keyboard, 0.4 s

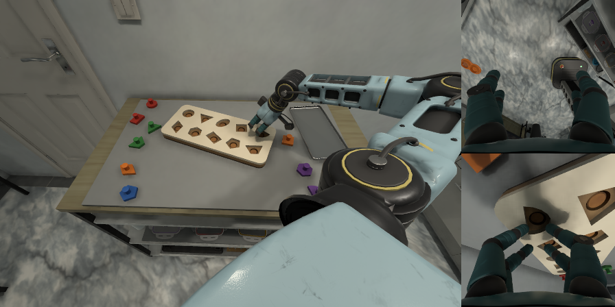R 104 480 516, -28 93 25, -67 0 -74, 24, tips 18 -21 131, 19 19 131, -19 17 130, -19 -16 129. L -533 299 -123, 0 100 0, 73 0 68, 112, tips 19 66 131, 19 -66 131, -19 -66 131, -19 66 131. Base. Head -43 51. Camera 546, 0 78 63, 100 0 0

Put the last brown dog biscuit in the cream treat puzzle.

R> r6 z8 index 0 3 -1
